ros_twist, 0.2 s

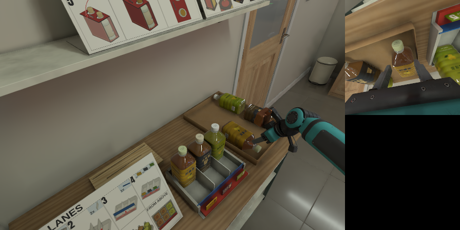R 379 -386 122, 50 -22 -84, 41 91 0, 60. Camera 393 309 769, 43 -65 -63, -86 -50 -7

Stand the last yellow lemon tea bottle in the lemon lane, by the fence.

twist: {linear: {x: -0.002, y: -0.001, z: -0.002}, angular: {x: 0.00, y: 0.00, z: 0.00}}
gripper: {position: 0.060}
